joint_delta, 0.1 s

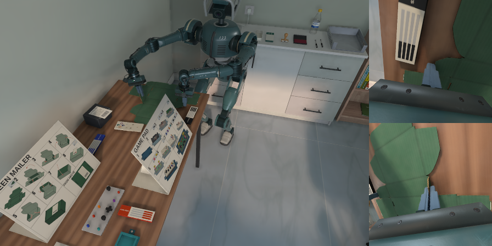R joints 81 34 -74 50 97 -82 -1, 632 -249 46, 11 38 -92, 28 -90 -34, 2. L joints 92 10 -98 65 94 -85 72, 543 32 24, -1 2 -100, 29 -96 -2, 0. Torso joints 263. Base. Camera 1617 729 1048, -61 -40 -68, -54 84 -1

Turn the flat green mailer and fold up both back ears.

R496499503502506504501498 L510493511494507491499501 B500500500
